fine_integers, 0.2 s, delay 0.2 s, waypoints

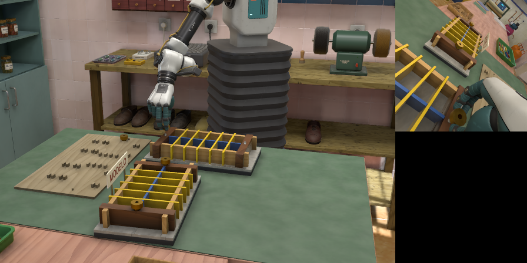R 476 -482 104, 1 -1 -100, 87 -49 1, 21, tips 15 29 124, 24 64 125, 7 65 125, -10 43 56, -22 42 51. Base. Camera 2013 -785 640, -91 25 -34, 26 97 0
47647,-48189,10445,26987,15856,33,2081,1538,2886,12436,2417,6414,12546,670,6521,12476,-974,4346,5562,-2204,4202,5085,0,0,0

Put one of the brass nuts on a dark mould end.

47595,-48383,9445,27025,15790,-10,677,1688,4354,12033,2284,5642,12337,638,5852,12209,-983,4369,5546,-2161,4169,5144,23,-70,5
